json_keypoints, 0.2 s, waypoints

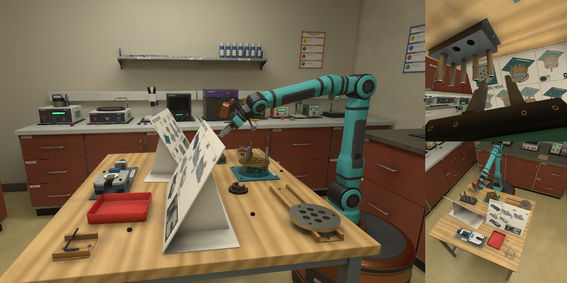R 725 183 1006, 72 -2 -69, -4 100 -7, 36. Base. Camera 587 1414 1262, 15 -96 -23, -99 -15 0
{"arm": {"points": [638.4, 185.7, 1088.6, 726.5, 155.6, 1007.9, 724.1, 211.2, 1003.9]}, "base": [0.0, 0.0, 0.000]}

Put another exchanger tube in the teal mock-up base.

{"arm": {"points": [662.4, 182.7, 1060.9, 756.4, 143.1, 991.8, 762.9, 198.5, 991.4]}, "base": [-0.2, 0.0, 0.000]}
